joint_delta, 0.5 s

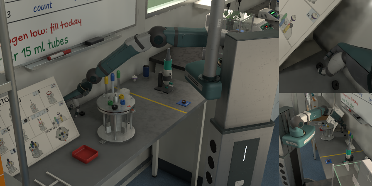R joints -72 81 50 12 16, 276 726 45, -15 8 -99, 52 86 0, 23, tips 15 21 124, 15 73 126, 7 44 74. Torso joints 747. Base. Camera -1306 891 956, 85 -28 -45, -30 -95 2

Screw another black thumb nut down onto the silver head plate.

R501523481491501501t500500500i500500500m500500500 B500500500
